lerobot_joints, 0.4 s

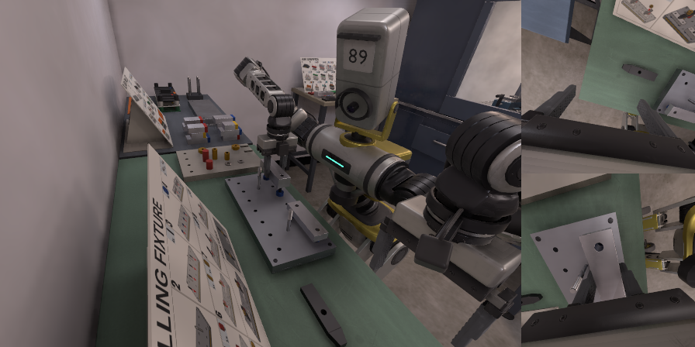R joints 140 39 -104 133 -49 79 1, 248 -108 57, 0 0 -100, -100 9 0, 40. L joints 162 69 -130 99 -63 115 -152, 336 391 154, 0 0 -100, 0 -100 0, 110. Torso joints 240. Base. Camera 632 474 449, -43 -75 -50, -88 47 6
{"right_j1.pos": 139.6, "right_j2.pos": 38.6, "right_j3.pos": -103.7, "right_j4.pos": 133.3, "right_j5.pos": -49.2, "right_j6.pos": 79.2, "right_j7.pos": 1.1, "right_grip.pos": 36, "left_j1.pos": 161.7, "left_j2.pos": 69.1, "left_j3.pos": -129.6, "left_j4.pos": 99.2, "left_j5.pos": -63.0, "left_j6.pos": 115.0, "left_j7.pos": -152.3, "left_grip.pos": 100, "t1.pos": 240.3, "forward.pos": 0.0, "left.pos": 0.0, "turn_left.pos": 0.0}

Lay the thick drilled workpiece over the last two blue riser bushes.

{"right_j1.pos": 137.7, "right_j2.pos": 38.5, "right_j3.pos": -105.3, "right_j4.pos": 135.3, "right_j5.pos": -52.4, "right_j6.pos": 76.8, "right_j7.pos": 2.5, "right_grip.pos": 21, "left_j1.pos": 161.8, "left_j2.pos": 69.1, "left_j3.pos": -129.6, "left_j4.pos": 99.2, "left_j5.pos": -63.0, "left_j6.pos": 115.0, "left_j7.pos": -152.3, "left_grip.pos": 100, "t1.pos": 240.4, "forward.pos": 0.0, "left.pos": 0.0, "turn_left.pos": 0.0}
